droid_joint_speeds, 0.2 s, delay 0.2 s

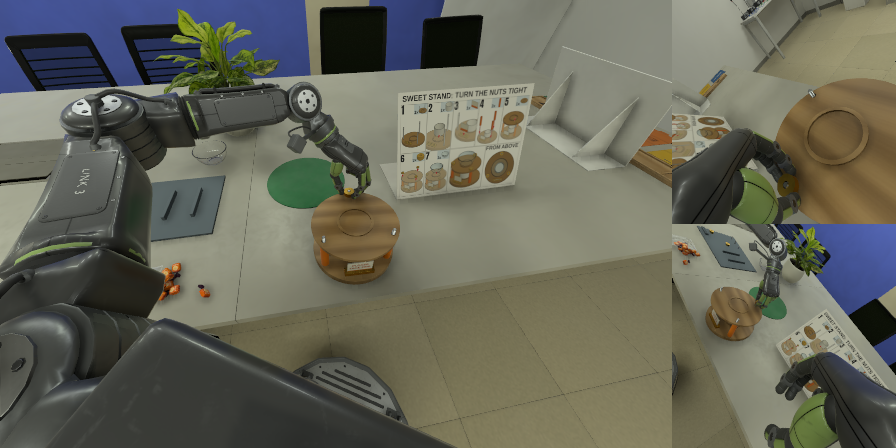R joints 130 67 -97 89 -54 89 151, 423 -319 345, -2 -2 -100, 51 86 -3, 36, tips 15 21 125, 23 72 125, 6 73 125, -10 40 66, -22 39 60. L joints 100 45 -101 89 124 -59 -48, 504 141 127, -1 -1 -100, -14 99 0, 18, tips 16 -30 124, 25 -61 125, 5 -63 125, -10 -43 56, -22 -42 51. Torso joints 296. Base. Head 20 50. Camera 94 26 510, 60 22 -77, 34 -94 0

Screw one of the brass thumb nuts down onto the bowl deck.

[0.01, -0.01, 0.00, -0.01, 0.00, 0.01, 0.00, 0.62, 0.000, 0.000, 0.000, 0.000, 0.000, 0.000, 0.000, 0.000, 0.000, 0.000, 0.000, 0.000, 0.000, 0.000, 0.000, -0.03, -0.25, 0.01, -0.44, 0.28, -0.52, -0.84, 0.97, 0.000, 0.000, 0.000, 0.000, 0.000, 0.000, 0.000, 0.000, 0.000, 0.000, 0.000, 0.000, 0.000, 0.000, 0.000, -0.005, 0.000, 0.000, 0.00, 0.00, 0.00]
